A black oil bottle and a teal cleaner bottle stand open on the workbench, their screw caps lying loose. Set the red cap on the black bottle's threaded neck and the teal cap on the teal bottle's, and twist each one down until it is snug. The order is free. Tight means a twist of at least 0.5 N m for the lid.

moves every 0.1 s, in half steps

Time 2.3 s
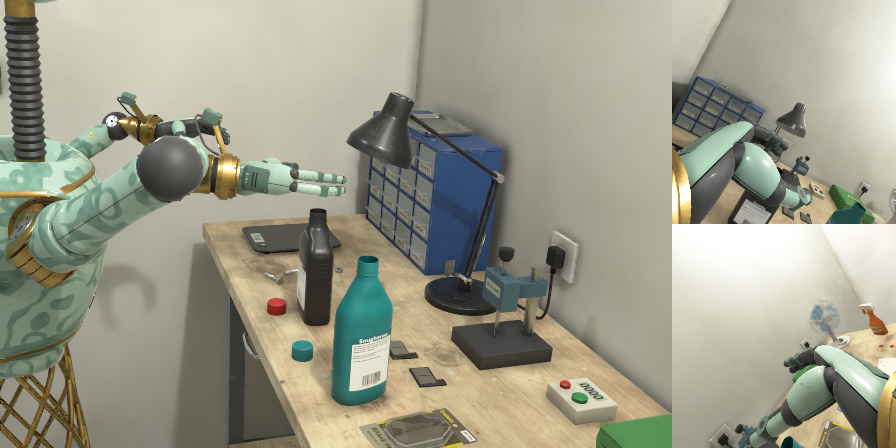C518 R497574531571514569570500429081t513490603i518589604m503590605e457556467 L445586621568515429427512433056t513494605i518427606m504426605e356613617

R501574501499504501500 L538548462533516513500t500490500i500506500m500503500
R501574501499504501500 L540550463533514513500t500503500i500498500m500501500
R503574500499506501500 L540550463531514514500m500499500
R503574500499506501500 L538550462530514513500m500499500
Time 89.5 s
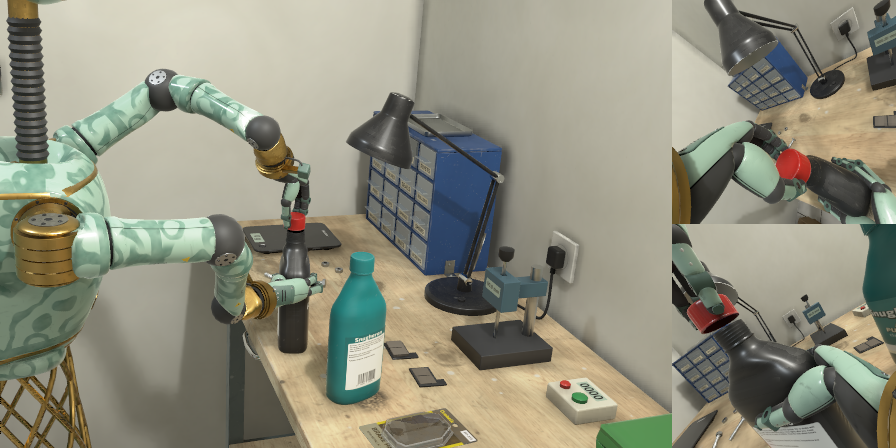C518 R489641592502518598600500498053t513505606i518572607m503570606e463595516 L487613593500600500460500408031t513484604i518439605m503441605e427558597

L497504500500490500500
L496508499500480500500
L496508499500470500500
L496508499500466500500
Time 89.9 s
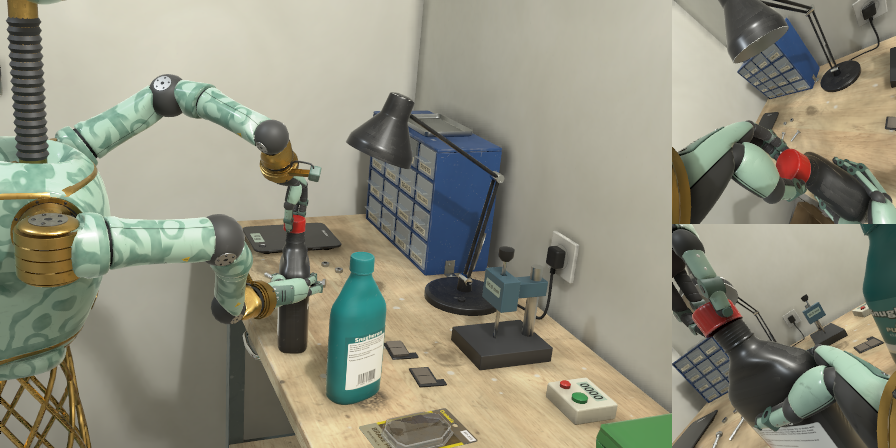C518 R489641592502518598600500498053t513505606i518572607m503570606e463595516 L487614593500600500477500403031t512484604i518439605m503441605e430560594

L496506499500464500500
L496506499500464500500
L494508500500464500500
L496512501500464500500
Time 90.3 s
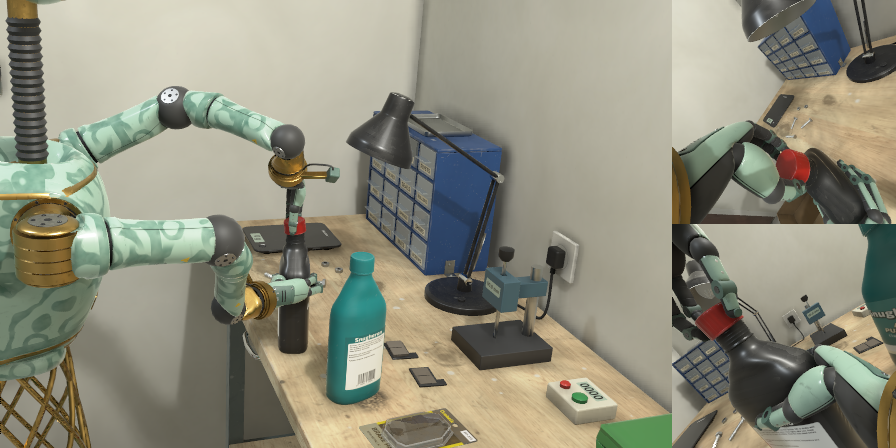C518 R489641592502518598600500498053t513505606i518572607m503570606e463595516 L488615592500600500502500400032t512484604i518439605m503441605e434564588

L497514503500464500500
L494512503500468500500
L493510501499476499500
L492506500499486499500
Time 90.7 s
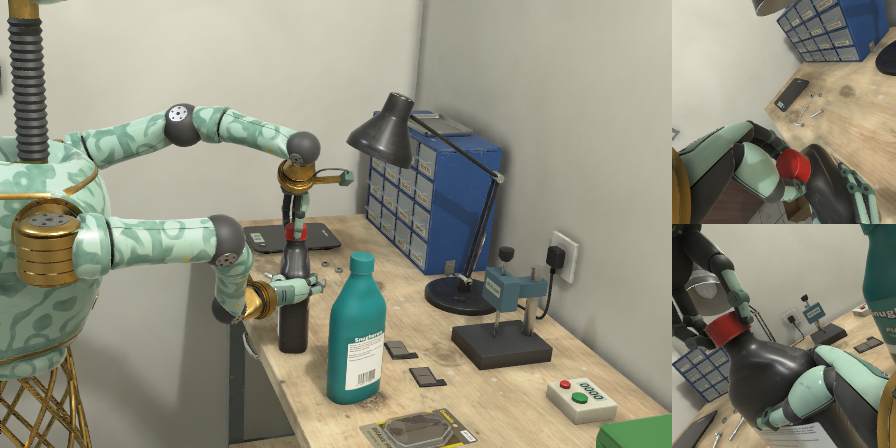C518 R489642592502518598600500498053t513505606i518572607m504570606e463594516 L488618592500600500527500404031t512484604i518439605m503441605e438570582

L492502500501494499500t503478495
hold
hold
L493500499
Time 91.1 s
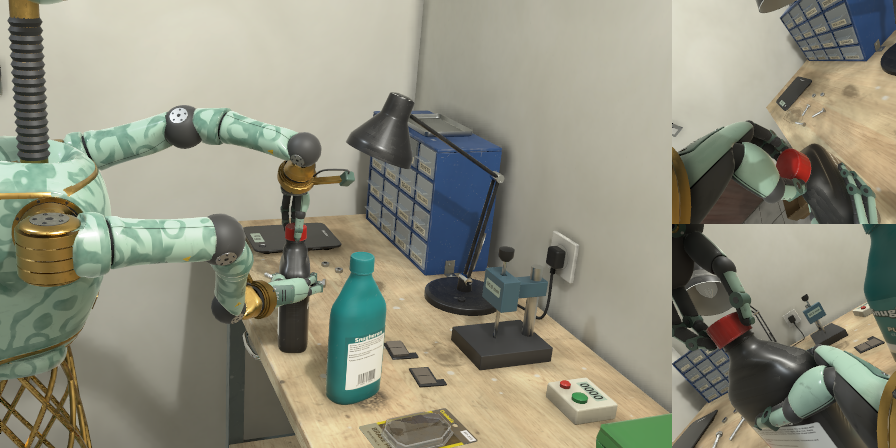C518 R489642592502518598600500498053t513505606i518572607m504570606e463594516 L488618593500600500528500404031t513484604i518439605m503441605e439570582

L493500499500512500500
L493500499500532500500
L494500497500552500500
R496498496500498500500 L496500499500570500500
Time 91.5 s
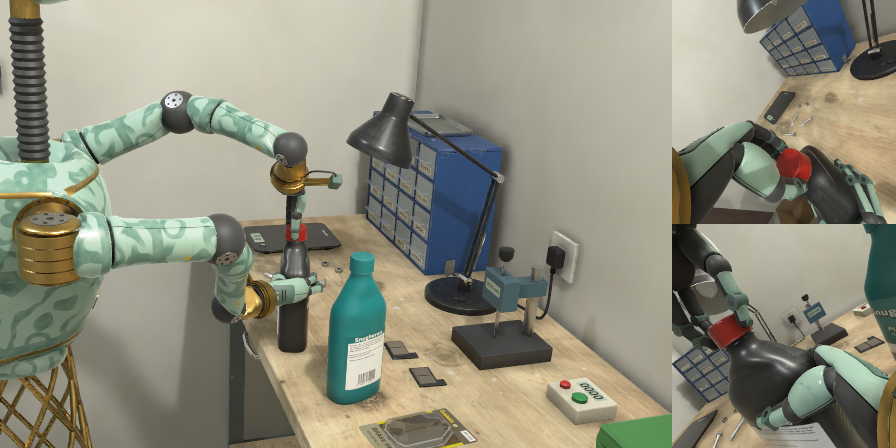C518 R489642593502518598600500498053t513505606i518572607m504570606e463594516 L488618593500600500506500400031t514484605i518439605m503441605e435566587

L497500497500580500500
L499500496500582500500
L499500496500582500500
L499500496500582500500
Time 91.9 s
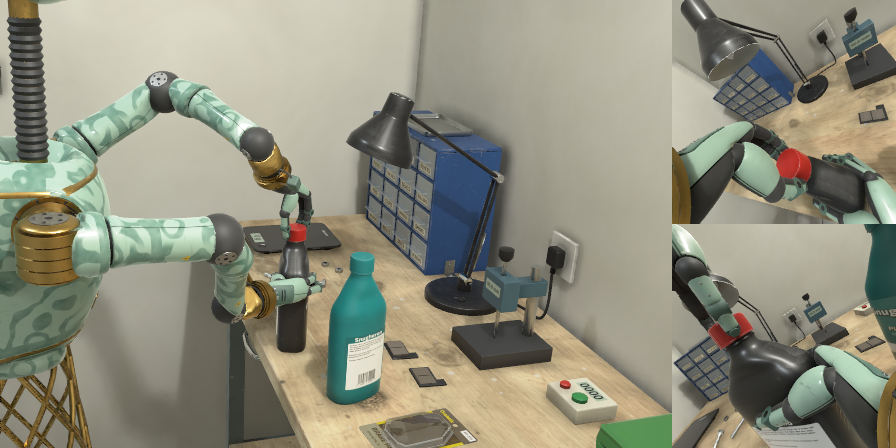C518 R489642593501518598600501499053t513505606i518572607m504570606e463594515 L488618593500600500446501416031t514484605i518439605m503441605e427560600

R499498496500498500500 L499500493499582501500
L499500493499582501500
L497502494500580500500
L496502496500580500500
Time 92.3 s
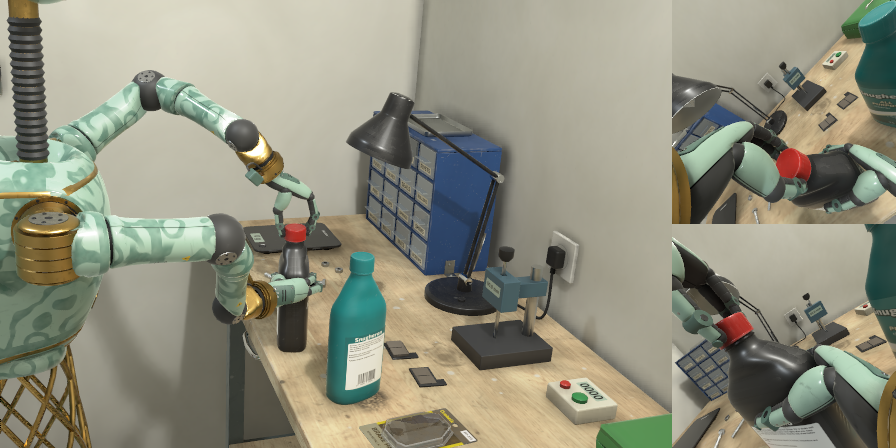C518 R489641592500517598600501500053t513505606i518572607m504570606e463594515 L488618593500600500404500470031t514484605i518439605m503441605e418562612

L496502496501574501500
R500500497500498500500 L497502494500562500500
R500500497 L497500494500542500500
hold
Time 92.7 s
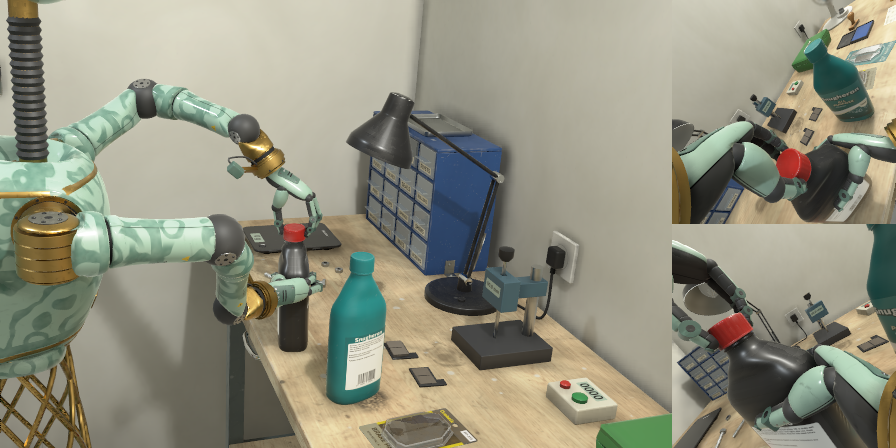C518 R489641593500517599600500500053t513505606i519572607m504570606e464595515 L488618593501600500401501510031t514484605i518439605m503441605e414567618

hold
hold
hold
Lt500489498i499508499m501504499
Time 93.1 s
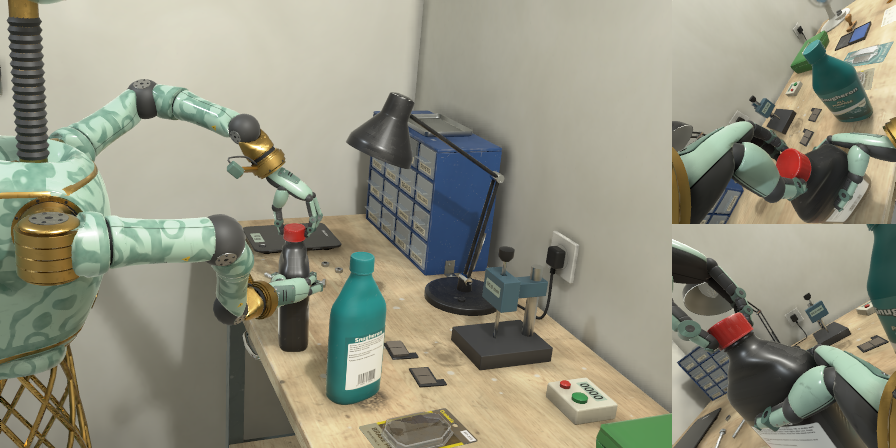C518 R489641593500517599600500500053t513505606i519572607m504570606e463595515 L488618593501600500401501510031t513484605i518439605m503441605e414567618

Lt500499500i500501500m500501500
Lt500501500i500499500m500499500
Lt500503500i500498500m500497500
Lt500503500i500497500m500496500
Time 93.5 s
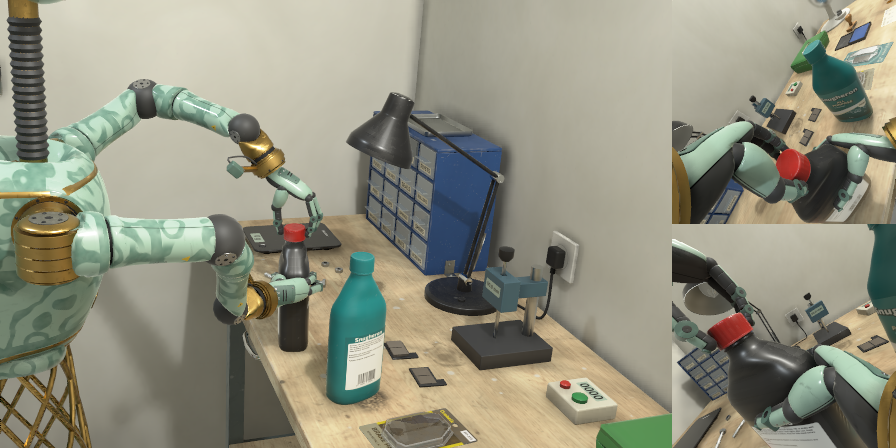C518 R489641593500517599600500500053t513505606i519572607m504570606e463595515 L488618593501600500401501510037t513487605i517436605m503438605e414567618

Lt500507500i500492500m500491500
Lt500508500i500489500m500487500
Li500493500m500490500
Lm500496500
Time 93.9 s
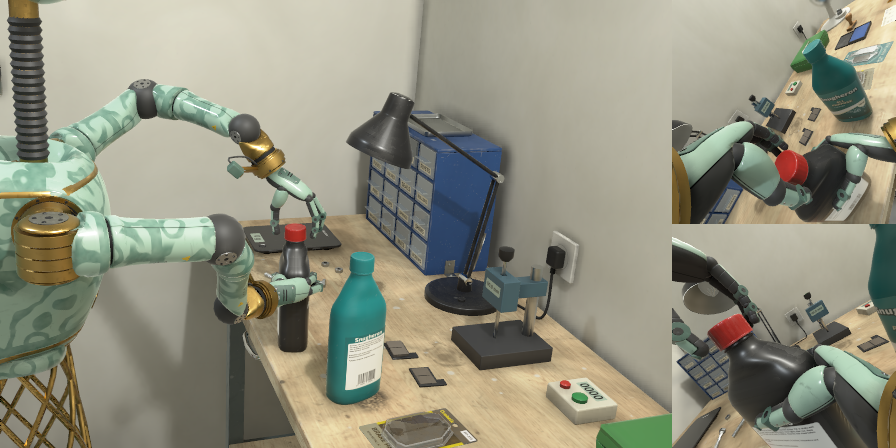C518 R489642593499517598600501501053t513505606i519572607m504570606e463595515 L488618593501600500400501510055t513494605i518427605m503426605e414567618

hold
L497500494500490500500
L497502494500470500500
L496502496500448500500
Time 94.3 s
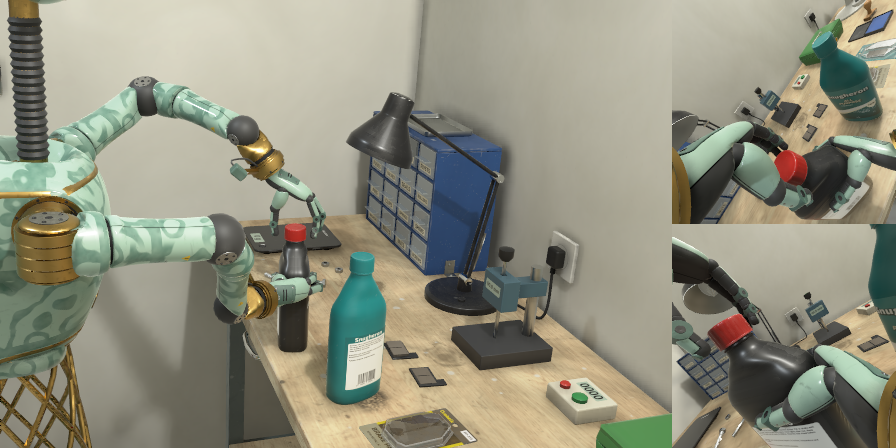C518 R489642593499517598600501501053t513505606i519572607m504570606e463594515 L488619593500600500400500494056t513495605i518427605m503427605e415566617

L497500497500430500500
L499500496500420500500
L499500496500416500500
L497500497500416500500
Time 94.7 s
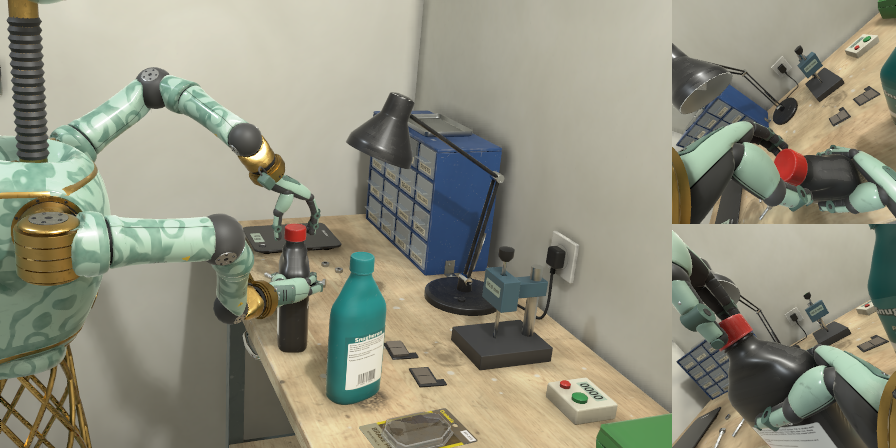C518 R489642593499517598600501501053t513505606i518572607m504570606e463595515 L488619593500600500417500445056t513495605i518427605m503427605e421560607

L497500497500418500500
L497502497500418500500
L497502497499418499500
Rt501518500i499493500m500491498 L497500497500418497500
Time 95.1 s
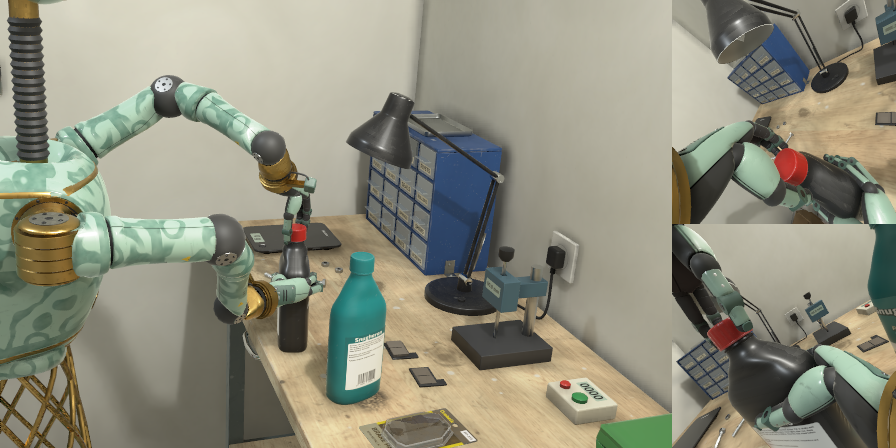C518 R489642593499517598600501501053t513505606i518572607m504570606e463595515 L488619593500600500473500404056t513495605i518427605m503427605e430561594

L497500497501418499500
L496502499500426500500
L494500497500440500500
L494500497500460500500
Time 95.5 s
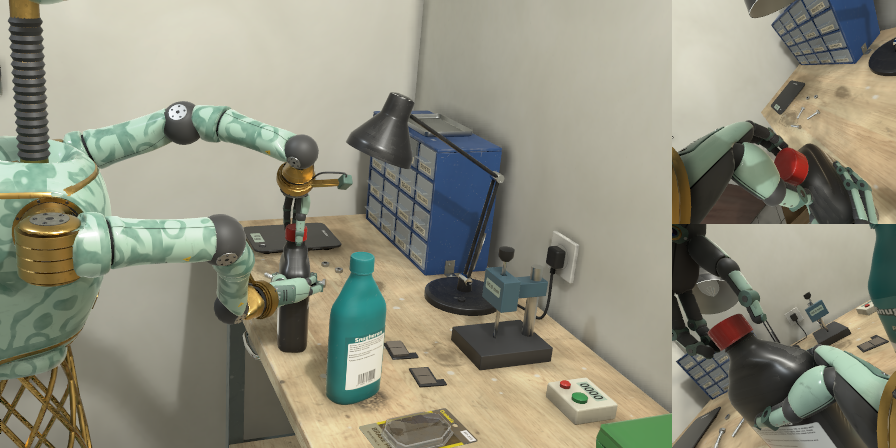C518 R489642593499518598600501501053t513505606i518571607m504570606e463594515 L488619593500600500521500402056t513495605i518427605m503427605e438569583

hold
L492500497
hold
L493500499501500499500
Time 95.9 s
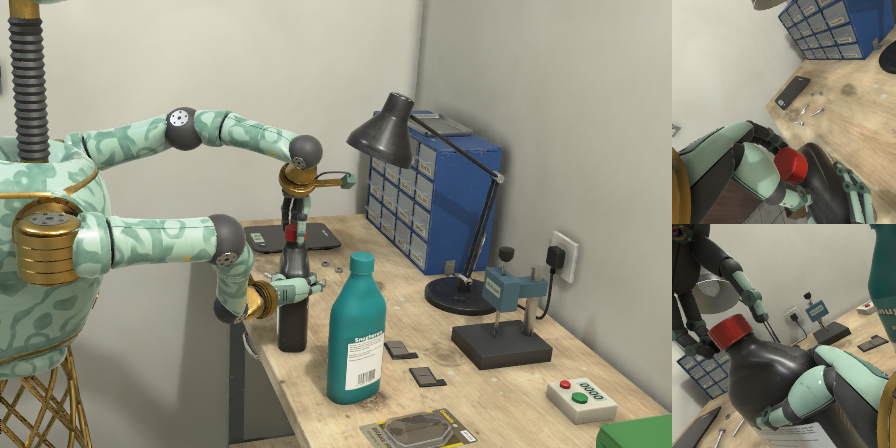C518 R489642593499518598600501501053t513505606i518571607m504570606e463594515 L488619593500600500528500404056t513495605i518427605m503427605e439571581

hold
hold
hold
hold
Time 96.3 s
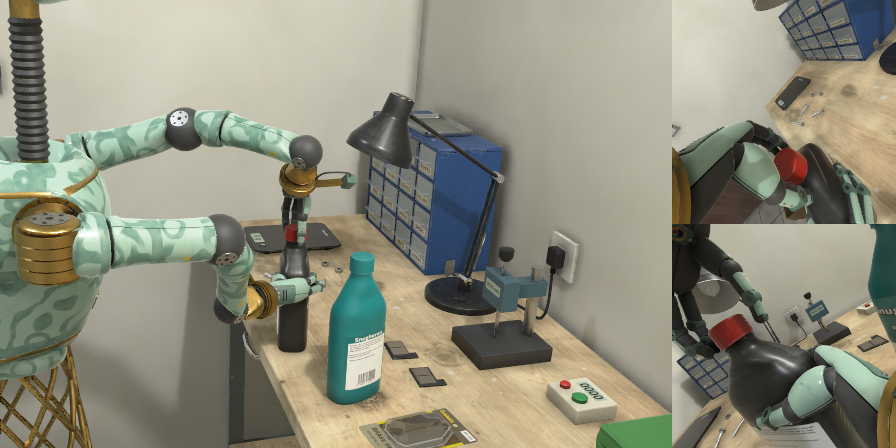C518 R489642593499518598600501501053t513505606i518571607m504570606e463594515 L489619593500600500528500404056t513495605i518427605m503427605e439571581

L489500494
hold
hold
hold
L493500499t499496500i500505500m500505500
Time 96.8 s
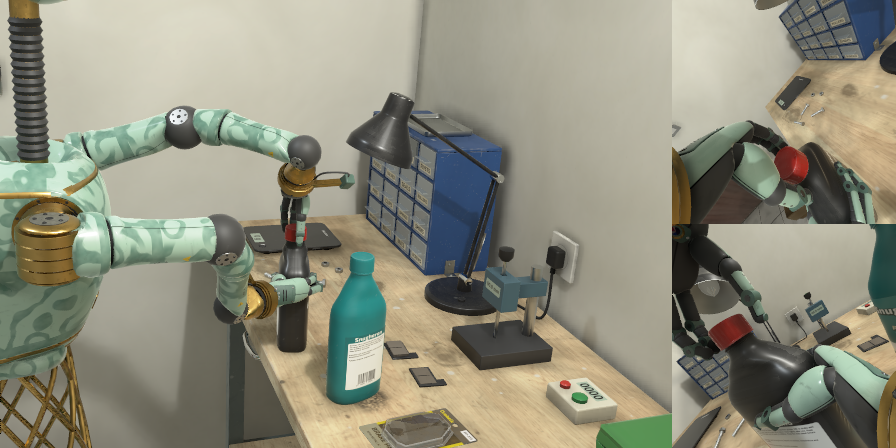C518 R489642593499518598600501501053t513505606i518571607m504570606e463595515 L488619593500600500528500404055t513495605i518427605m503427605e439571581

hold
Lt500496500i500505500m500505500
Lt500496500i500505500m500505500
Lt500496500i500505500m500505500
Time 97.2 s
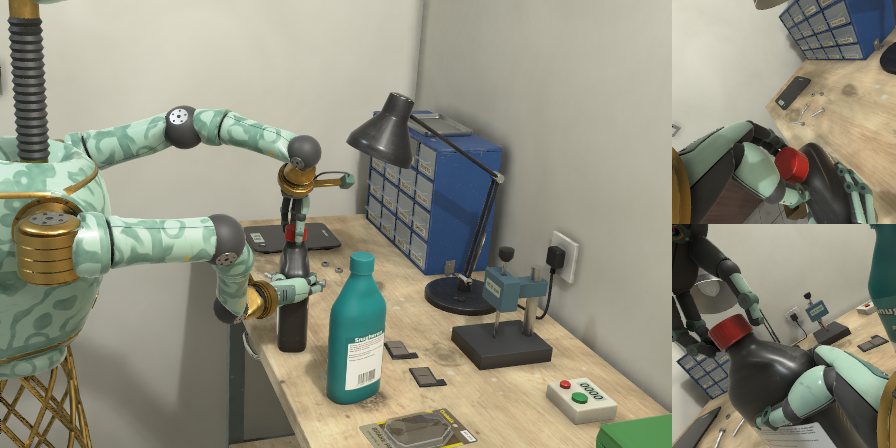C518 R489642593499518598600501501053t513505606i518571607m504570606e463595515 L488619593500600500528500404045t513491605i517433605m503433606e439571581

Lt500496500i500505500m500506500
Rt499517500 Lt500496500i500505500m500506500
Lt500496500i501500500m500506500
Lt500496500i500499500m500506500
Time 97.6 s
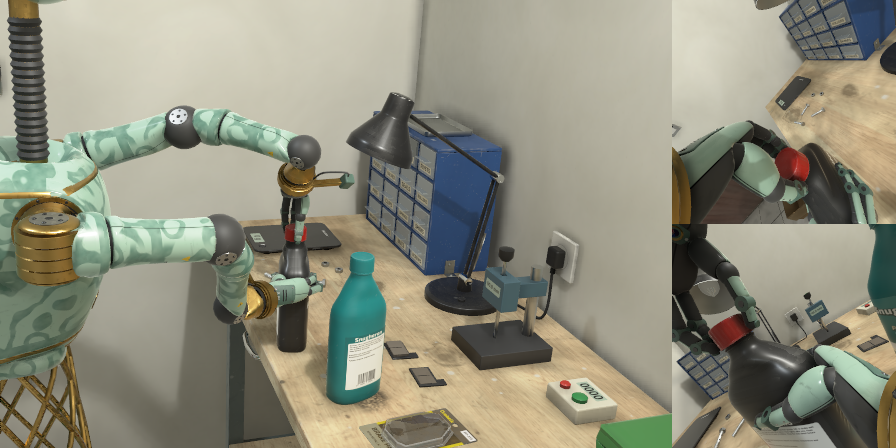C518 R489642593499517598600501501053t513505606i518571607m504570606e463595515 L488619593500600500528500404036t513486605i518436606m503439606e439571581

L494500497500504500500t500500499i500501500m500501500
L494500497500520500500t501492498i500507499m501503498
L494500497500542500500t501484497i500512498m501506498
L494500497500562500500t500486498i500510498
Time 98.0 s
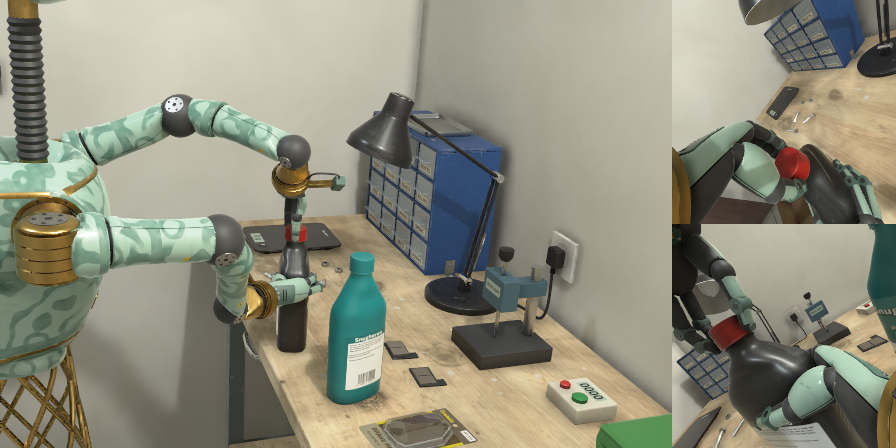C518 R489642593499517598600501501053t513505606i518571607m503570606e463595515 L488619593500600500506500400032t514484604i518438605m503441605e436567585

L497500497500576500500t500485497i499510498m500506498
L499500496500580500500
L497500494500582500500
L497500494500582500500i500511498
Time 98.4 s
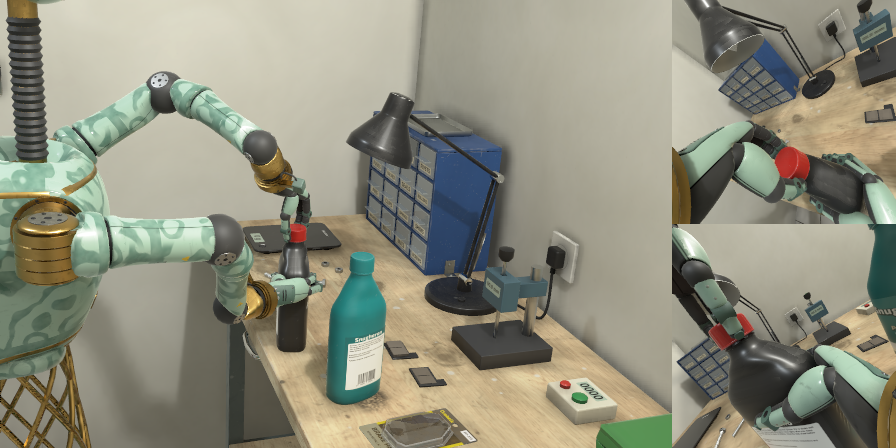C518 R489641593499517598600501500053t513505606i518571607m504570606e463595515 L488619593501600500447500416032t514483604i517437605m503441605e428560597

L497502494500582500500
L497502494501582501500t500484496i500513497m501506498e465518561
L497502494500582503500t500482496i499514497m501507498
L497502494499582501500t500480495i499516496m501508497
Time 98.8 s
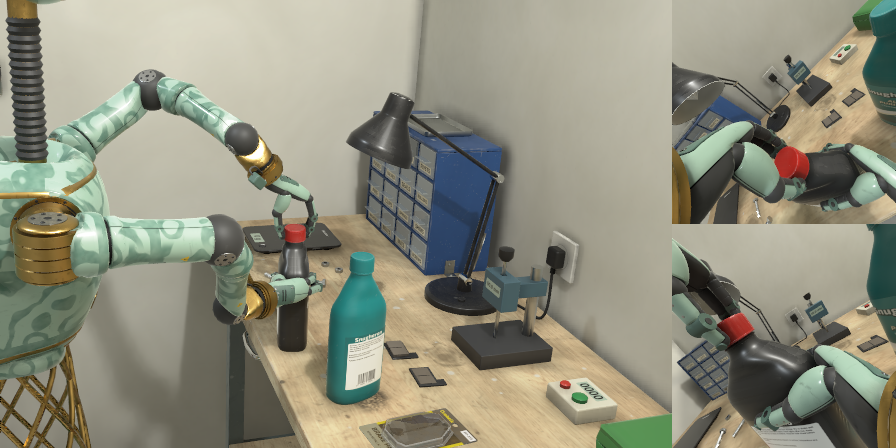C518 R489641593500517599600500500053t513505606i518571607m504570606e463595515 L488619593500600500407500463031t513483604i518437605m503440605e419561610

L497502494499580501500
L496502496500568500500
L496502496500552500500t502480495
L497502494499528501500
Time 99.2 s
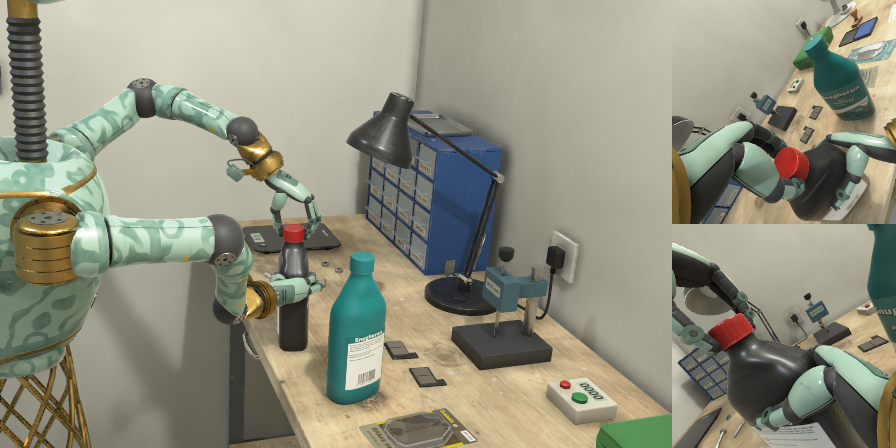C518 R489641593500517599600500500053t513505606i518571607m504570606e463595515 L488619593501600500400501509031t512483604i518438605m503440605e414567617

hold
hold
hold
L497500497500500500500
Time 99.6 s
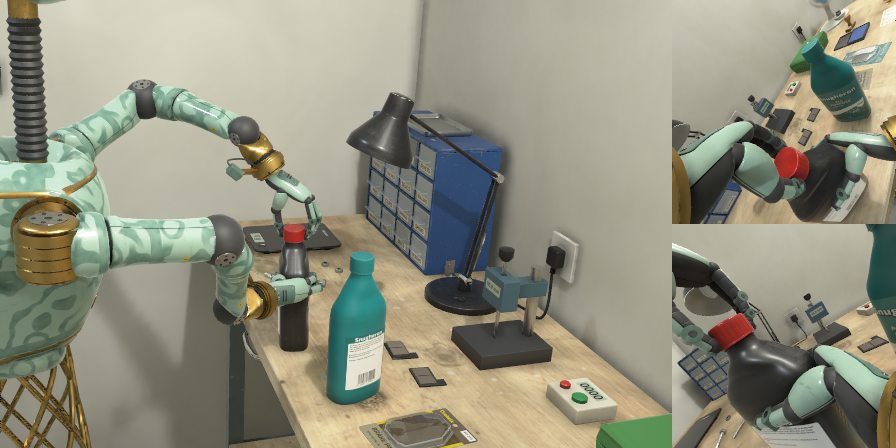C518 R489641593500517599600500500053t513505606i518571607m504570606e464595515 L488619593501600500401501511031t512483604i518438605m503440605e414567618

hold
L496500496
hold
Lt502482496i499513497m501507498
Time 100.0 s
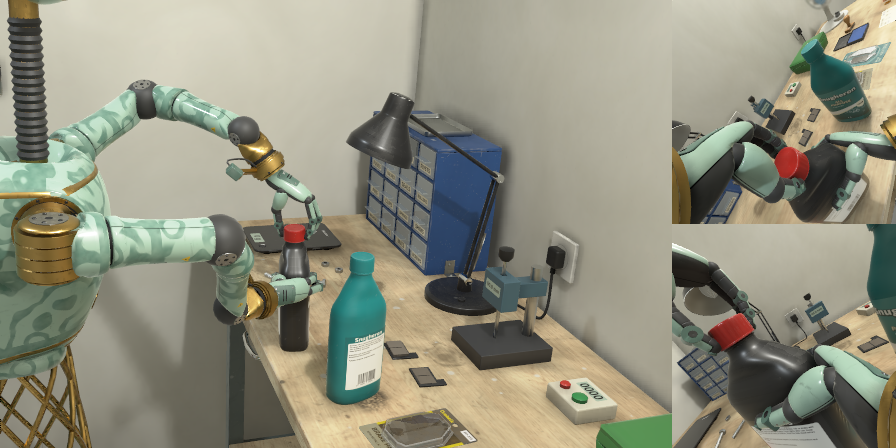C518 R489641593500517599600500500053t513505606i518571607m504570606e464595515 L488619593502600500401502511031t512483604i518438605m503440605e414567618

Lt501493499i500506499m500503499
Lt500501500i500499500m500499500
Lt500502500i500498500m500498500
Lt500503500i500497500m500497500
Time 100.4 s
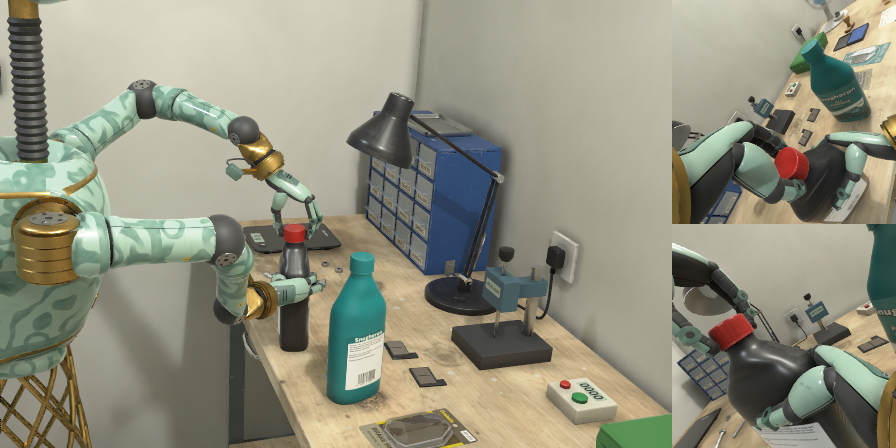C518 R489641593500517599600500500053t513505606i518571607m504570606e464595515 L488619593502600500401502511036t512485604i518435605m503438605e414567618

Lt500504500i500497500m500497500
Lt500510500i500490500m500489500
Lt500508500i500493500m501488499
Lm501492500
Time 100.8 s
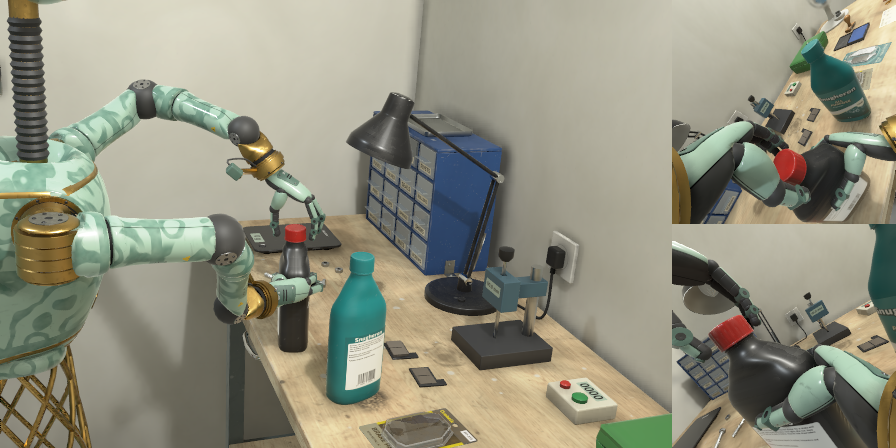C518 R489641593499517598600500501053t513505606i518571607m504570606e463595515 L488619593501600500401501511054t512493604i518427605m503427605e414567618

Lm501498500
L496500496500498500500
L496500496501480501500m500501500
L496502496501458501500
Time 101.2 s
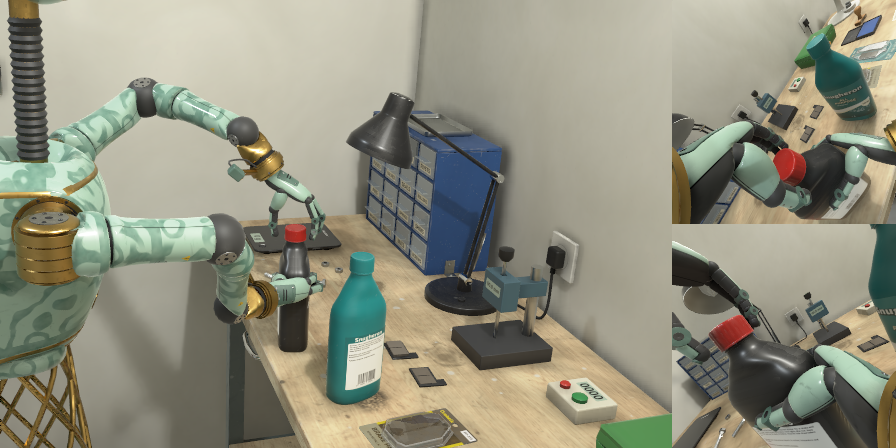C518 R489641593499518598600501501053t513505606i518571607m504570606e463594515 L488619593501600500400501500055t512494604i518427605m504426605e414566617

L496502493501436501500
L497500494500418500500
L499498496500410500500
L500498497500408500500
